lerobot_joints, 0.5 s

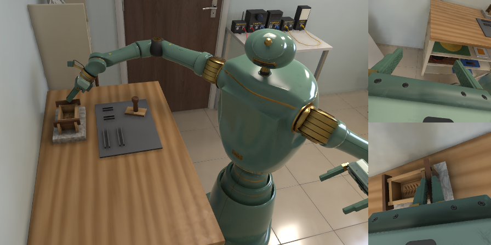R joints 119 78 -115 72 -104 47 14, 601 -641 963, 67 -17 -72, -42 -89 -18, 11. L joints -45 30 97 140 -81 92 -62, 254 410 1062, 76 -44 -48, -51 -86 -2, 110. Torso joints 248. Base. Camera 978 507 1728, -55 -57 -62, -75 66 6
{"right_j1.pos": 119.4, "right_j2.pos": 78.3, "right_j3.pos": -114.8, "right_j4.pos": 72.3, "right_j5.pos": -104.3, "right_j6.pos": 47.5, "right_j7.pos": 14.0, "right_grip.pos": 10, "left_j1.pos": -44.7, "left_j2.pos": 30.2, "left_j3.pos": 96.8, "left_j4.pos": 139.6, "left_j5.pos": -81.4, "left_j6.pos": 92.2, "left_j7.pos": -62.3, "left_grip.pos": 100, "t1.pos": 248.2, "forward.pos": 0.0, "left.pos": 0.0, "turn_left.pos": 0.0}

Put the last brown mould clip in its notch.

{"right_j1.pos": 120.1, "right_j2.pos": 76.1, "right_j3.pos": -117.2, "right_j4.pos": 75.0, "right_j5.pos": -118.1, "right_j6.pos": 51.4, "right_j7.pos": 20.0, "right_grip.pos": 0, "left_j1.pos": -44.7, "left_j2.pos": 30.3, "left_j3.pos": 96.9, "left_j4.pos": 139.7, "left_j5.pos": -81.4, "left_j6.pos": 92.1, "left_j7.pos": -62.2, "left_grip.pos": 100, "t1.pos": 248.1, "forward.pos": 0.0, "left.pos": 0.1, "turn_left.pos": 0.0}
